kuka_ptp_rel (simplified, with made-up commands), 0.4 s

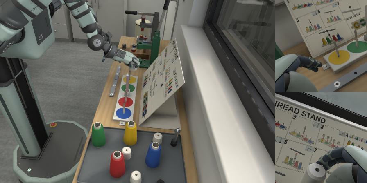R joints 135 -11 38 119 41 36 61, 516 7 954, 35 42 -84, 91 -36 20, 30, tips 13 19 104, 20 62 105, 5 61 105, -8 35 48. L joints 122 87 18 134 4 20 -65, 381 223 839, 6 -50 -86, -100 1 -7, 81, tips 13 11 103, 20 -89 104, 5 -89 105, -8 -34 56. Torso joints 715. Base. Camera 558 -787 1430, -1 78 -62, 100 6 7

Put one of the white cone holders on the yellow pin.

R: PTP_REL {A1 -18.05, A2 -1.79, A3 13.71, A4 -13.23, A5 9.88, A6 5.11, A7 -12.70}
R: GRIP(15.1)
L: PTP_REL {A1 -0.65, A2 -0.74, A3 -0.33, A4 -0.20, A5 -1.24, A6 0.10, A7 -0.19}
SET_torso({t1 2.1})
